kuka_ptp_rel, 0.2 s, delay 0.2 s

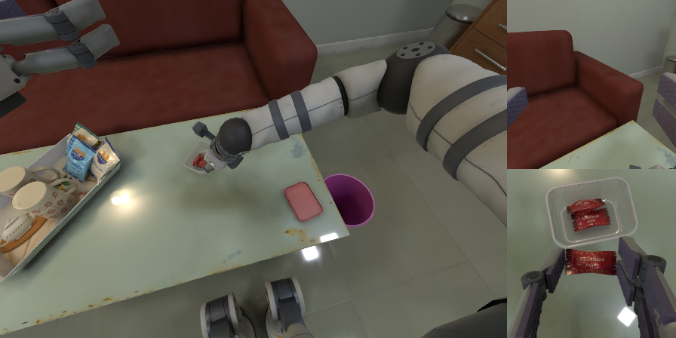R joints 111 18 69 98 46 53 58, 486 19 82, 41 27 -87, 64 -76 7, 54. L joints 135 76 81 144 12 35 86, 483 137 456, 84 -53 -7, -53 -85 2, 120. Torso joints 279. Camera 164 -17 562, 48 -12 -87, -25 -97 0

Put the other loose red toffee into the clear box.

R: PTP_REL {A1 0.00, A2 -1.44, A3 -0.38, A4 -3.53, A5 3.57, A6 -2.44, A7 -5.05}
R: GRIP(46.5)
